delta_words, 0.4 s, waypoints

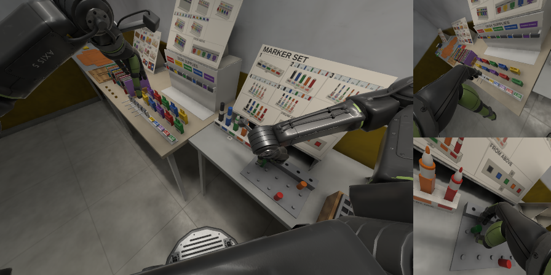R 233 474 292, 0 100 0, 89 0 46, 30, tips 15 25 124, 24 69 125, 6 70 125, -10 40 66, -21 39 59. L -212 223 421, 0 100 0, 22 0 -98, 96, tips 15 12 123, 21 -106 124, 4 -106 125, -13 -107 122, -28 -104 102. Base. Camera 524, 0 75 66, 100 0 0

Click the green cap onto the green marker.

R down 11 away 1 tipaway 0 close 11t500506500i500493500m500494500r500500500l500500499 L right 0 B500500500
